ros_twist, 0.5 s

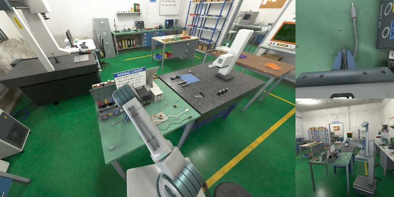R 572 224 15, -19 36 -91, 88 47 0, 12. Base. Head -10 42. Camera 5 135 749, 73 -13 -67, -17 -98 0

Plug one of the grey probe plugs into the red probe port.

twist: {linear: {x: -0.017, y: 0.011, z: 0.057}, angular: {x: 0.00, y: 0.01, z: -0.17}}
gripper: {position: 0.000}
cmd_vel: {linear: {x: 0.000, y: 0.000}, angular: {z: 0.000}}
head: {pan: 0.00, tilt: 0.00}
